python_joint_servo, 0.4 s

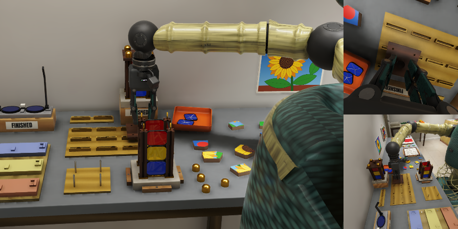R joints 101 2 82 73 103 86 -109, 789 227 868, 0 0 -100, 4 100 0, 32. Torso joints 481. Base. Camera -481 383 1426, 90 -17 -40, -17 -98 3
arm.servo_j([1.765, 0.043, 1.426, 1.266, 1.800, 1.500, -1.902])
arm.gripper.move(0.032)
torso.move(0.481)
base.move(0.000, 0.000, 0.000)

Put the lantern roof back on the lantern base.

arm.servo_j([1.754, 0.046, 1.420, 1.275, 1.791, 1.489, -1.906])
